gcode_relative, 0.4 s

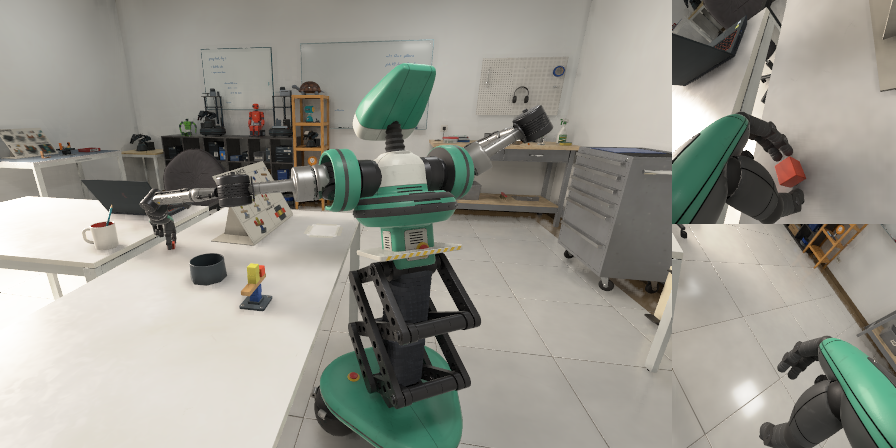R 400 -403 131, 0 -1 -100, 100 0 0, 60, tips 15 9 124, 24 84 125, 6 85 125, -10 40 66, -21 39 59. L 435 750 21, 0 0 -100, -100 0 0, 39, tips 15 -20 124, 23 -73 125, 6 -75 125, -10 -40 66, -21 -38 59. Base. Camera -881 547 497, 90 -31 -32, -33 -94 0

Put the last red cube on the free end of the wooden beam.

T1 G91 G1 X0.0 Y0.0 Z0.0 A0.0 B0.0 C0.0 S60.3
T2 G91 G1 X0.0 Y0.0 Z0.0 A0.0 B0.0 C0.0 S27.0
T2 M100 (thumb) 0.0 -2.6 0.1
T2 M100 (index) 0.0 5.0 0.1
T2 M100 (middle) 0.1 5.3 0.1
T2 M100 (ring) 0.0 -0.8 1.1
T2 M100 (little) -0.2 -1.0 -0.7
